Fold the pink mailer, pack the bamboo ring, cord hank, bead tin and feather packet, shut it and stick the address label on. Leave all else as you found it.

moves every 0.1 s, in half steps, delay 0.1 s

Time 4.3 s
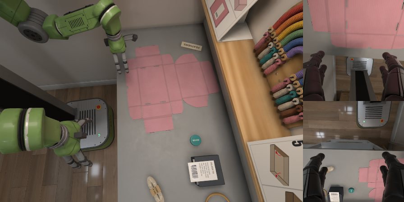C570 R438627262500600500486500599126t518426647i518574647m482574647r482426647e367590274 L460652365500600502515502401126t518574647i518426647m482426647r482574647e384606370

L491512523512492495500
L489514528515492495500
L489516533518490493500
L489516539521488490500
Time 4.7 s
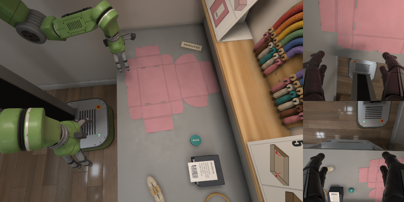C570 R438627262500600500486500599126t518426647i518574647m482574647r482426647e367590274 L458655371504599512521511403126t518574647i518426647m482426647r482574647e380607370

L487516543522486489500
L485514547525486486500
L485510553527486482500e460502503
L483506554528486481500e454500502
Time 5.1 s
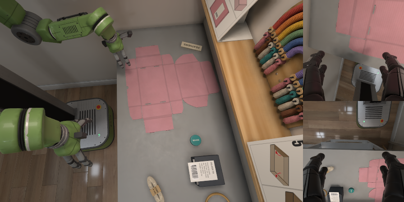C570 R438627262500600500486500599126t518426647i518574647m482574647r482426647e367590274 L456658381511595529533524409126t518574647i518426647m482426647r482574647e373609370

L484500556529486478500e453498503
L486496554529488475500e450500503
L487490553529490470500e446498504
L489482549529492467500e441496505
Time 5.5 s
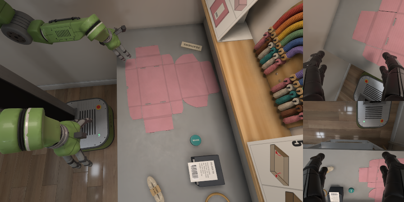C570 R438627262500600500486500599126t518426647i518574647m482574647r482426647e367590274 L454657393523584549546535418126t518574647i518426647m482426647r482574647e363608371

L490474543528496465500e440490507
L491466539526498462500e438486508
L495458531523502459500e437482509
L497450521522508458500e437476509
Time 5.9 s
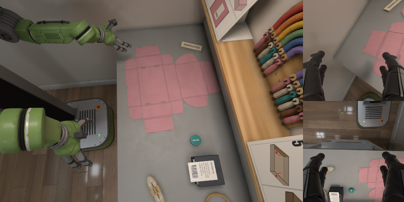C570 R438627262500600500486500599126t518426647i518574647m482574647r482426647e367590274 L453650402541566563557535426126t518574647i518426647m482426647r482574647e351606372

L499444508519514457500e435470511
L507436496519522457500e438466511
L521422482527538461500e443466510
L537410466541552470500e453470506
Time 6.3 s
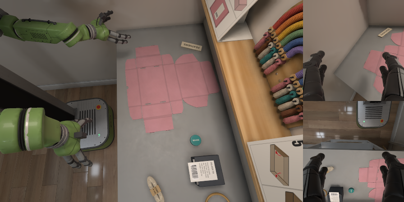C570 R438627262500600500486500599126t518426647i518574647m482574647r482426647e367590274 L456636401567541562554530422126t518574647i518426647m482426647r482574647e339599374

L545406448557564483500e464476504
L547410428567568490500e474482501
L544424410571570494500e483486499
L542436393569570494500e493490498
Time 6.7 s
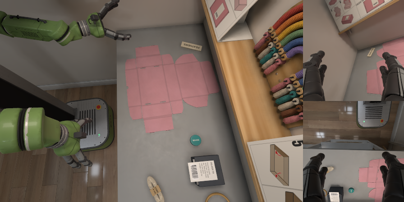C570 R438627262500600500486500599126t518426647i518574647m482574647r482426647e367590274 L466617387592513536521562424126t518574647i518426647m482426647r482574647e333594375

L542448380561570495500e506494495
L544456370553570494500e523498493
L544458367544570493500e538504492
L538464370540570495500e548502491
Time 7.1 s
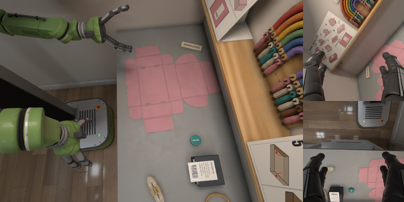C570 R438627262500600500486500599126t518426647i518574647m482574647r482426647e367590274 L475607359600503491493586450126t518574647i518426647m482426647r482574647e337593374

L526478377538568499500
L514480388538564499500
L502496401542562503500
L492504417544560505500
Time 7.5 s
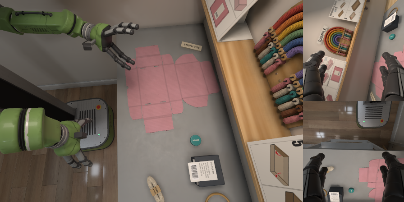C570 R438627262500600500486500599126t518426647i518574647m482574647r482426647e367590274 L479605334586512451477596483126t518574647i518426647m482426647r482574647e348593372

L484514435545556506500
L478522453545552509500
L474528470547548512500
L472528489547544512500
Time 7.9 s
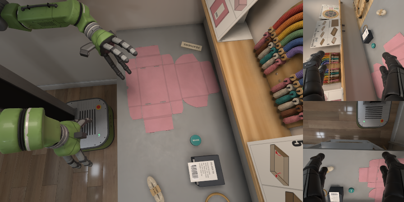C570 R438627262500600500486500599126t518426647i518574647m482574647r482426647e367590274 L474610323563536431472593523126t518574647i518426647m482426647r482574647e358590372

L471530506549540514500
L471528522549538514500
L472526535549534514500
L474520546547530515500e541486499
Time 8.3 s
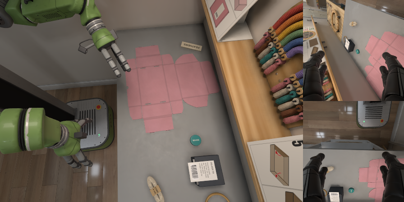C570 R438627262500600500486500599126t518426647i518574647m482574647r482426647e367590274 L467617327540564434475577559126t518574647i518426647m482426647r482574647e366586371

L476516555546526513500
L478510561544524512500
L479504565543522513500
L482498568543518513500
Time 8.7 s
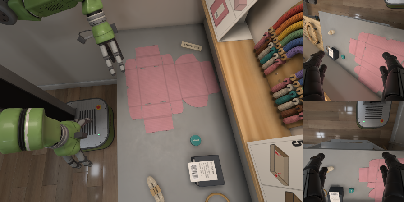C570 R438627262500600500486500599126t518426647i518574647m482574647r482426647e367590274 L462621339523585452481552583126t518574647i518426647m482426647r482574647e372583371

L485492571539516511500e528482499
L486486570538512510500e526486499
L488482566535510510500e521486500
L490478562532506507500e517486498
